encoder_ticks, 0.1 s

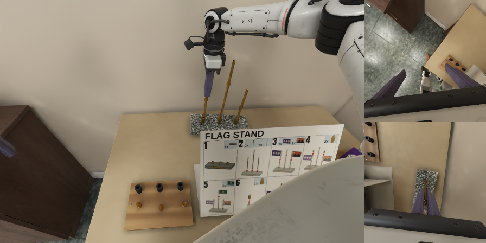R joints 109 43 -124 63 -68 79 -46, 570 -383 213, 0 0 -100, 87 -50 0, 9. L joints 126 50 -102 109 -63 97 -102, 399 222 371, 1 -1 -100, 35 -94 1, 128. Torso joints 393. Base. Head -28 46. Camera 141 -38 603, 61 -33 -72, -47 -88 0
3287,2533,640,2770,1275,2942,1526,9,3483,2616,885,3285,1327,3155,892,128,393,0,0,2048,1729,2572

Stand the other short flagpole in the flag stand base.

3278,2527,642,2753,1276,2938,1516,0,3483,2616,885,3285,1327,3155,892,128,393,0,0,2048,1730,2572
